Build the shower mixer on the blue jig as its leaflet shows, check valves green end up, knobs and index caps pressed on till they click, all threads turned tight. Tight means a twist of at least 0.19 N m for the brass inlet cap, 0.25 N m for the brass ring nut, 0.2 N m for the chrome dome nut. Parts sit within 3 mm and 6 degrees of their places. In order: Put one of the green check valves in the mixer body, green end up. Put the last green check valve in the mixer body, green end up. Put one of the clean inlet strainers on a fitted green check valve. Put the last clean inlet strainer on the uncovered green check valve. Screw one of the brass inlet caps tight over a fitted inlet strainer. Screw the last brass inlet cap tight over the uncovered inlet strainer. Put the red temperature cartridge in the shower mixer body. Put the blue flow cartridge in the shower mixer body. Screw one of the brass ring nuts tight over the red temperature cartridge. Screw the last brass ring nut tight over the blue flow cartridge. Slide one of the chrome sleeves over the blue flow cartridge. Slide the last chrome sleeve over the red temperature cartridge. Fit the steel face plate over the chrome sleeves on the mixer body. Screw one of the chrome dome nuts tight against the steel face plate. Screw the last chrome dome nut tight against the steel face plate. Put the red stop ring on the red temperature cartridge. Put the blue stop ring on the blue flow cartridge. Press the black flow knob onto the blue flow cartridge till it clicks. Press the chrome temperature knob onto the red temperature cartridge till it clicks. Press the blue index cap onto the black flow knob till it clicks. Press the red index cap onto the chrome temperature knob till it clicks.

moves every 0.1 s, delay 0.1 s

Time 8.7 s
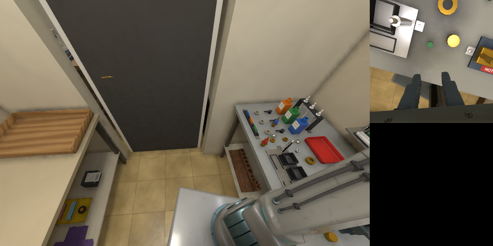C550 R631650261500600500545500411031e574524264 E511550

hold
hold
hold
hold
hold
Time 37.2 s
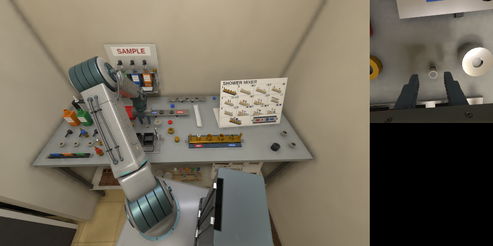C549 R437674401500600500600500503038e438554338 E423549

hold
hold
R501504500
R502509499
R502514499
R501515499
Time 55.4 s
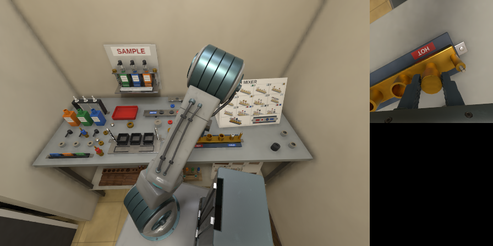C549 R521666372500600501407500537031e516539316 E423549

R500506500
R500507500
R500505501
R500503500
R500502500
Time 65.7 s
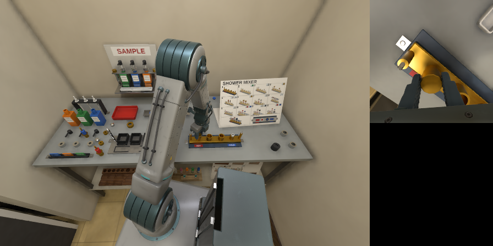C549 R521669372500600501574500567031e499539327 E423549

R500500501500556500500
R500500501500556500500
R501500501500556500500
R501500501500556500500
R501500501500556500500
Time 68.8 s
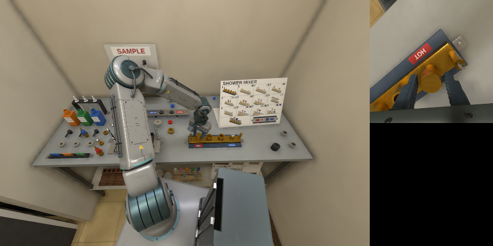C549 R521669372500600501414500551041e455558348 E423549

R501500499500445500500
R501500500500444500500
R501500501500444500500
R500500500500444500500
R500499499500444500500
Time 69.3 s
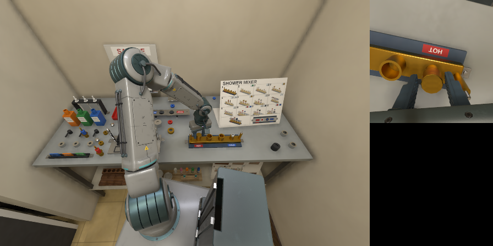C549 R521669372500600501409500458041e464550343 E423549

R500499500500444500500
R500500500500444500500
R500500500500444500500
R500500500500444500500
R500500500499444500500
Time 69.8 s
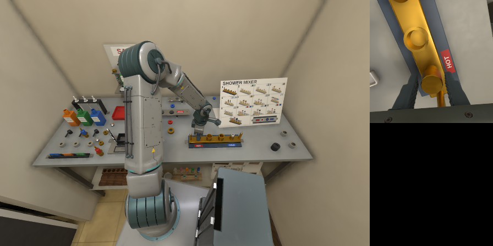C549 R521669372500600501487501401041e475544338 E423549

R500500500499444500500
R499500500500444500500
R500499500500444501500
R500500500500444501500
R500500501500444500500
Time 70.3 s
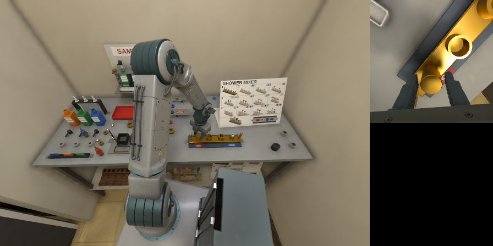C549 R521669372500600500578500437041e484541334 E423549

R499500500500444500500
R499500499500444500500
R500500499500444500500
R500500500500444500500
R500499500500445500500
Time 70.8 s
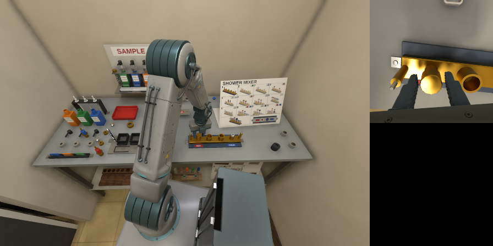C549 R521669372500600500594500533041e494539329 E423549

R500499500500445500500
R500500500500444500500
R499500500500444501500
R500500499500444501500
R500500499500444500500
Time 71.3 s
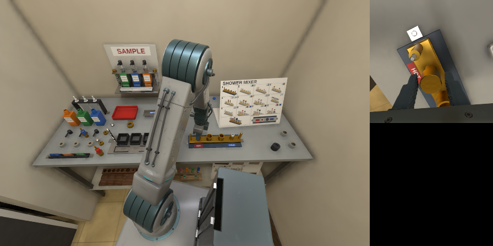C549 R521669372500600500521500598041e503539325 E423549

R500500499500444500500
R500500500500444500500
R500500500501445500500
R500500500501445501500
R500500500500456501500
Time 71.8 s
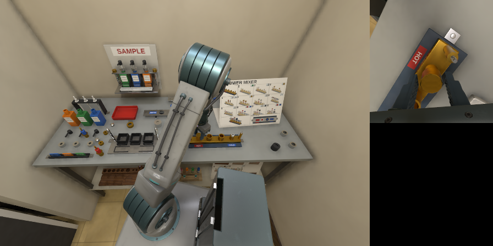C549 R521669372501600500428500570041e512540321 E423549

R501500500500477500500
hold
hold
hold
R500500500500501500460
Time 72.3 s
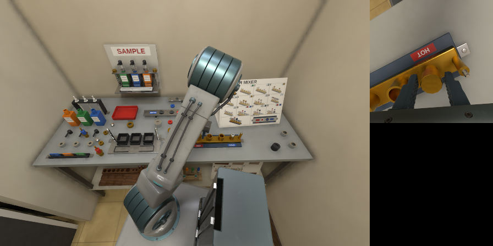C549 R522669372500600500407500536041e516541319 E423549

hold
hold
hold
hold
hold
R500500500500522500500
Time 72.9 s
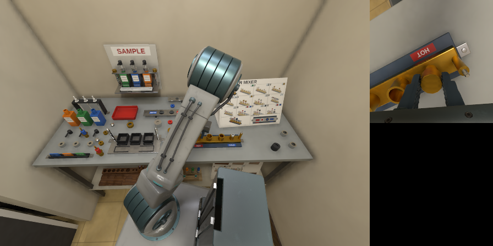C549 R521669372500600500407500536031e516541319 E423549

R500500500500545500500
R500500500500556500500
R500500500500556500500
R500500500500556500500
R500500500500556500500
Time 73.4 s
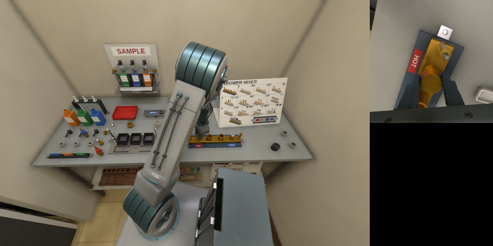C549 R521669372500600501463499593031e509539322 E423549

R500500500500556500500
R500500500500556500500
R500500500500556500500
R500500500500556500500
R500500500500556500500
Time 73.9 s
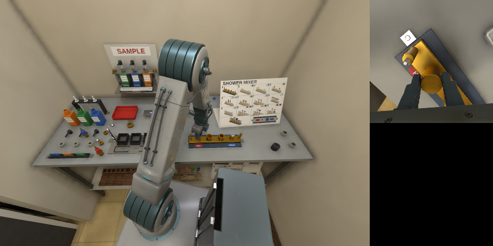C549 R521669372500600501559499580031e500539326 E423549

R500500500500556500500
R500500500500556500500
R500500500500556500500
R501500500500556500500
R501500500500556500500
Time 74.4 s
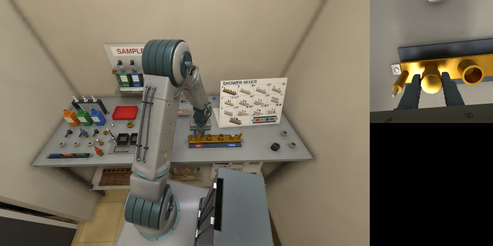C549 R521669372500600501600500492031e491539331 E423549

R501500500500556500500
R501500500500556500500
R501500500500556500500
R501500500500556500500
R501500500500556500500
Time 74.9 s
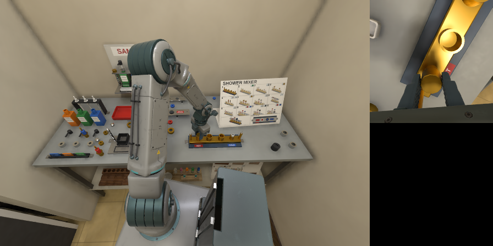C549 R521669372500600500545500411031e481542335 E423549

R501500500500556500500
R501500500500556500500
R501500500500556499500e482509508
R500500500500556499500
R500500500500556500500
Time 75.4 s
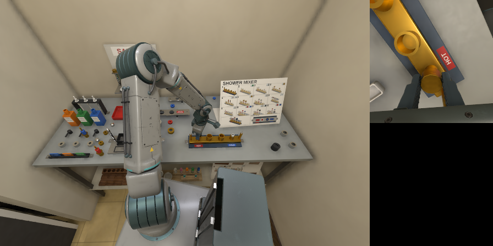C549 R521669372500600500448500414031e471546340 E423549

R500500500500556500500
R500500500500556499500
R500500500500556499500
R500500500500556500500
R500500500500557500500
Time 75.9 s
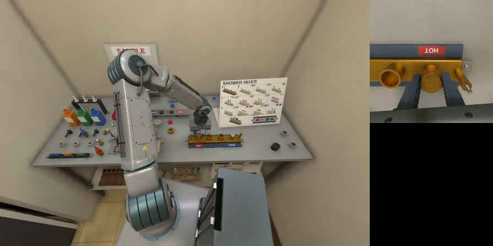C549 R521669372500600500400500498032e461553345 E423549

R500500500500553500500
R500500500500535500500
hold
hold
hold
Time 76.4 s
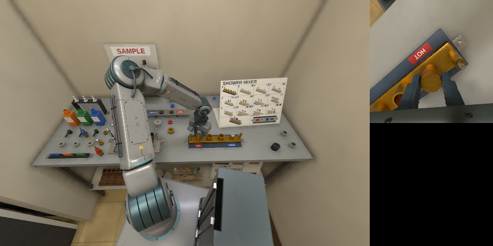C549 R521669372500600501417500556031e455559348 E423549

R500500499500500500510
R500500499500500500509
hold
hold
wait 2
R500494500
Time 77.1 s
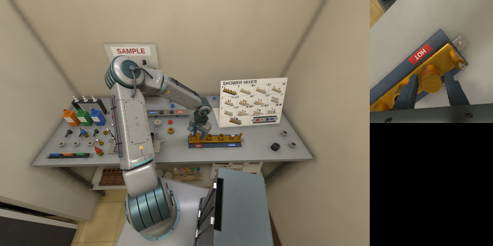C549 R521669372500600501417500556040e455558348 E423549

R499487500500499500500
R496478499500494500500
R493472497500487500508
R486472494500475500500
R480476492500464500500
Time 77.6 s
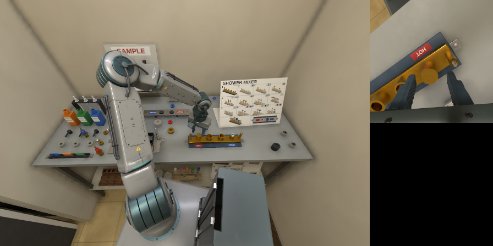C549 R519660371500600501410500544048e453553343 E423549

R476482490500458500500
R475486490500455500500
R474490490499454500500
R474491490499454500500
R474492490500454500500
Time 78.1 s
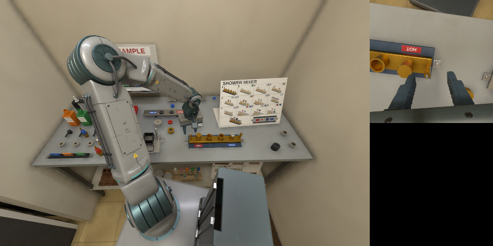C549 R506652366500600500405500467048e452539326 E423549

R474493490500454500500
R474495490500454500500
R474496490500454500500
R474496490499454500500
R474496490499454500500
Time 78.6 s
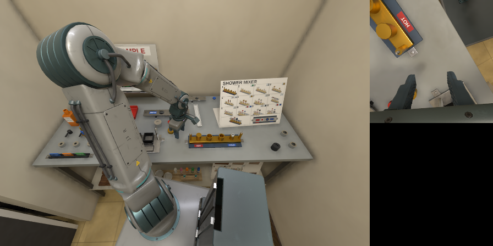C549 R493649361500600501461501408048e456529311 E423549

R473496490500453501500
R474497490500453501500
R474497489500454500500
R474498490500454500500
R474498490500454500500
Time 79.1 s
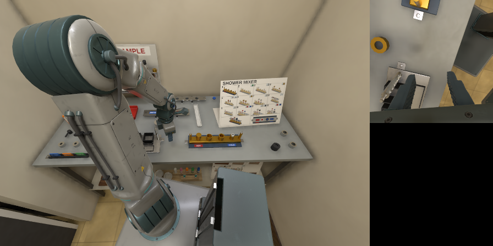C549 R479647356500600501544501410048e462524299 E423549

R475498490499454500500
R474499490499454500500
R473499490500454500500
R474499489500454501500
R474499489500454501500
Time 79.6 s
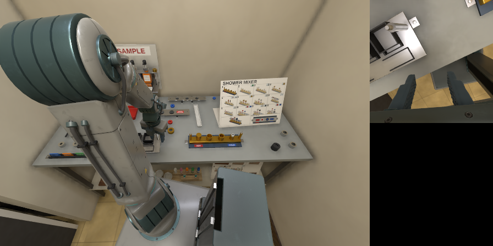C549 R465646351500600501596500473048e465522293 E423549

R474499490500453500500
R474499491500453500500
R474500490500454500500
R474500490500454500500
R474500489500453500500
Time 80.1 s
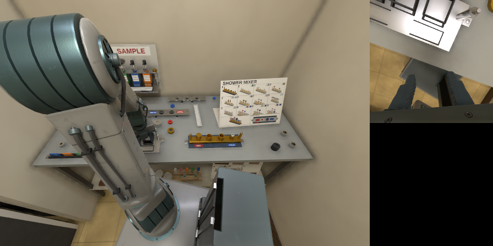C549 R452646345500600501584500554048e466521290 E423549

R474500489499453500500
R474501490500454500500
R474501490500454500500
R474501490500454500500
R474501490500453500500
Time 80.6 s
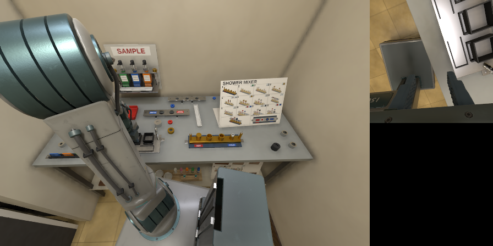C549 R438646340500600501515499599048e464521288 E423549

R474501490500453501500
R474501490499454501500
R475501490500454500500
R474501490500453500500
R474501490500453500500
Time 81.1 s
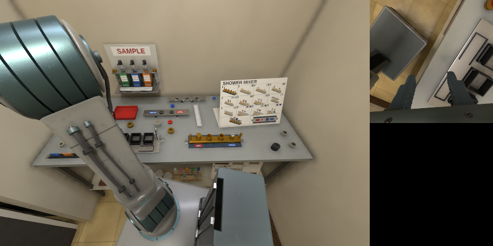C549 R425647335500600501436500577048e460522289 E423549

R474501490500454500500
R474502490500454501500
R475501490500455501500
R478502491500460500500
R481502493500466500500
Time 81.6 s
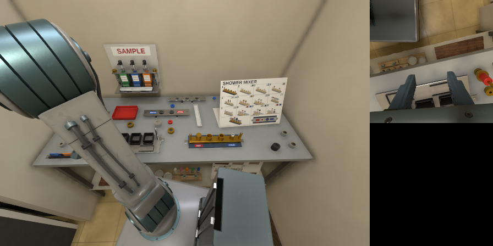C549 R411647329500600501400500504048e456523291 E423549

R487501495500476500500
R493500497500486500500
R496500499499494501500
R498500500499498501500
hold
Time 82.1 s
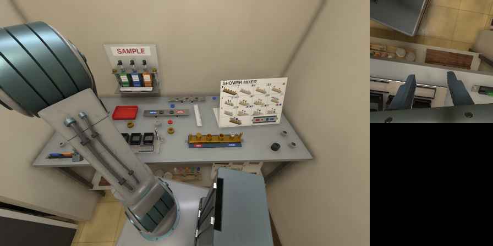C549 R406648327499600500404499473048e453524292 E423549

hold
B501500500
R500500500 B508500510
B522500527
R498501499 B537502548
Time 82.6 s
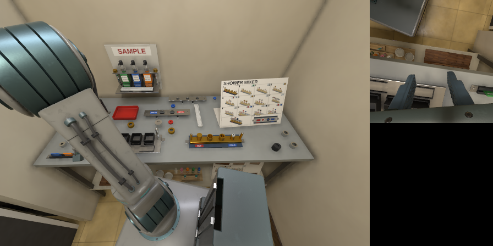C549 R406648327499600500404499473048e453524293 E423549

B547503565
B551504570
B549504565
R500499500 B542503555
B530502538
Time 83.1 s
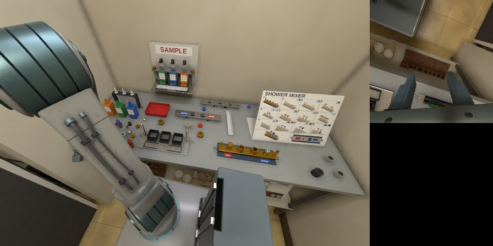C549 R406648327499600500404499473048e456524293 E423549

R502499500 B514501517
B501501498
R503499501 B492501483
B487501472
B483502462
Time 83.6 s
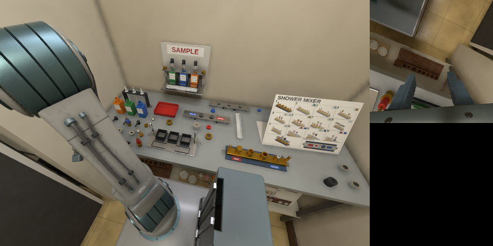C549 R406648327499600500404499473048e452524292 E423549

R501500500 B479502452
B475502444
R501500501 B471503438
B468503432
B465503427
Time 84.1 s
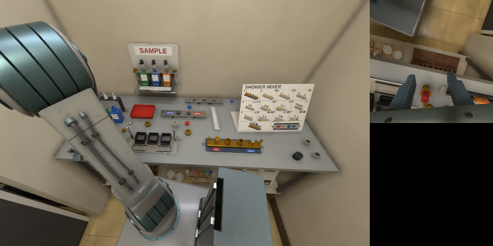C549 R406648328499600500404499473048e451524292 E423549

B464503424
B463504420
B463504419
B463504421
B464503424
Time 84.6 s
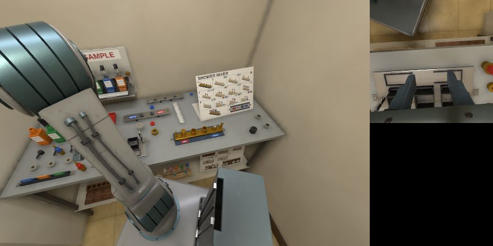C549 R406648328499600500404499473048e451524292 E423549

B466503428
B468503432
B472503438
B475502448
B480502459
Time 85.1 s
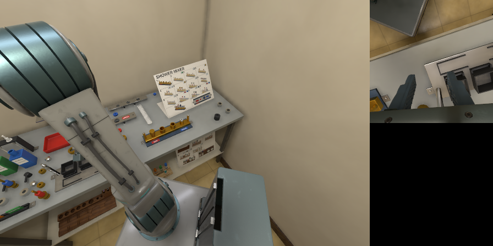C549 R406648328499600500404499473048e451524292 E423549

R499500499 B484501468
B490501477
B495501487
R499500499 B499501492
B503501487
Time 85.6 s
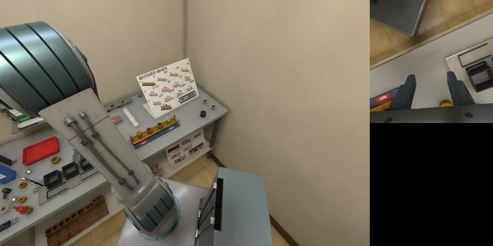C549 R406648327499600500404499473048e453524292 E423549

B507501474
R500500501 B510501459
B512500446
R501500501 B515500436
B518500428
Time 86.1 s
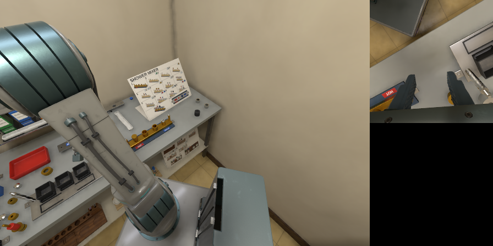C549 R406648327499600500404499473048e453524291 E423549

R500501501 B520499421
B521499413
B521499409
B522498409
B522498410
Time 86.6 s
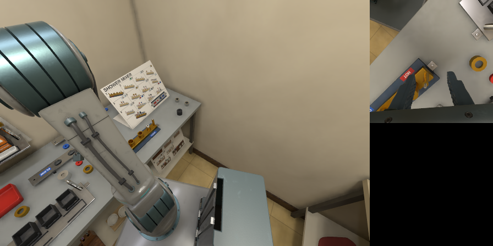C549 R406648328499600500404499473048e454524291 E423549

B521498414
B520498420
B518499428
B516499438
B513499449
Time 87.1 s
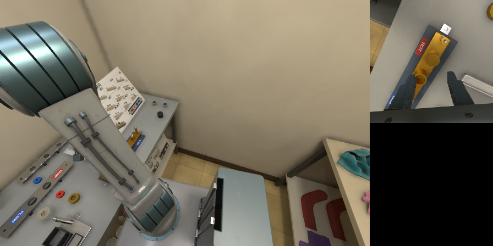C549 R406648328499600500404499473048e454524292 E423549

R500499500 B510499462
B506500476
R500500499 B503500490
R500500498
hold
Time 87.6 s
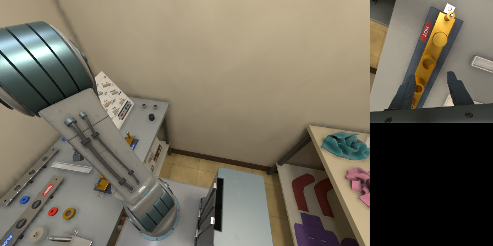C549 R406648327499600500404499473048e453524292 E423549

hold
hold
hold
hold
hold
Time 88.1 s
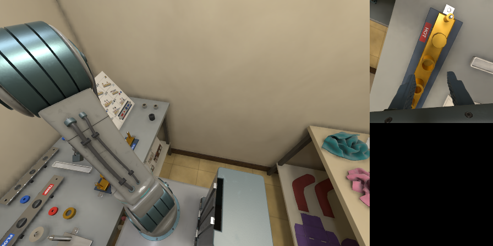C549 R406648327499600500404499473048e453524292 E423549

E502500
E516500
E543500
E577500
E609500
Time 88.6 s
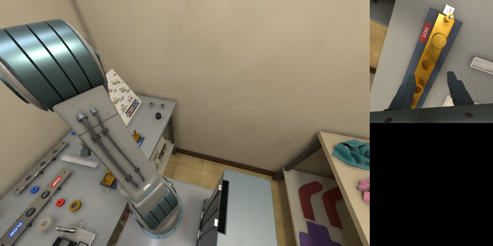C549 R415648336499600500402499482048e459524297 E428549

E634500
E648500
E649500
E637500
E613500
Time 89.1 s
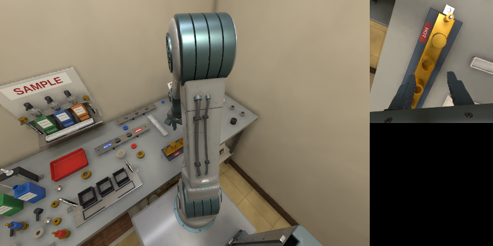C549 R505648366499600501414499550048e513524308 E468549

E579500
hold
hold
hold
hold
